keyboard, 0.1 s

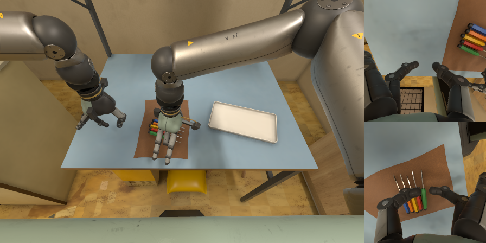R -35 534 302, -1 100 -6, -34 -6 -94, 14, tips 0 -17 129, 23 103 129, 0 15 131, -23 101 130. L -244 476 321, 1 100 0, 100 -1 -3, 28, tips 0 24 145, 23 -103 129, 0 -22 147, -23 -103 129. Base. Camera 577, 0 82 57, 100 0 0

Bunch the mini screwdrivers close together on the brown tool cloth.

R> f3
